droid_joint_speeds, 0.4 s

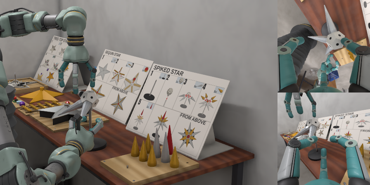R joints -16 45 -21 120 -134 -19 -61, 425 -199 118, 83 52 19, 53 -65 -54, 40, tips 0 -28 146, 24 14 147, -24 14 147. L joints 96 4 -86 85 -124 117 32, 476 -62 220, 0 0 -100, 98 -20 0, 110, tips 0 60 147, 56 -33 146, -56 -32 147. Torso joints 382. Base. Camera -465 -1342 595, 68 69 -25, 72 -70 0

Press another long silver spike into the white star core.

[0.27, 0.56, 0.57, 0.28, -0.12, 1.71, -0.02, 0.72, 0.000, 0.000, 0.000, 0.000, 0.000, 0.000, 0.000, 0.000, 0.000, -0.14, -0.19, 0.09, -0.35, -0.24, 0.09, 1.16, 0.20, 0.000, 0.003, -0.002, 0.000, 0.000, 0.000, 0.000, 0.000, 0.000, 0.001, 0.000, 0.000, 0.000]
